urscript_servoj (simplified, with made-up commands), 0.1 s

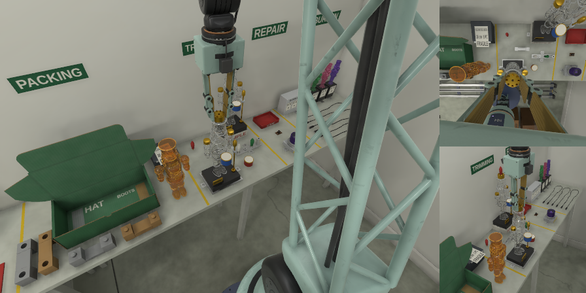R joints 14 15 124 0 41 -6, 567 -135 1118, 0 0 -100, -15 -99 0, 40. Torso joints 135. Camera 49 169 1565, 60 -36 -72, -51 -86 0
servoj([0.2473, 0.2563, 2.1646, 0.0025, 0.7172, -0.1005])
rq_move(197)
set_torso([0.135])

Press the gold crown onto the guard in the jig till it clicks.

servoj([0.2469, 0.2531, 2.1605, 0.0016, 0.7269, -0.1012])
rq_move(211)
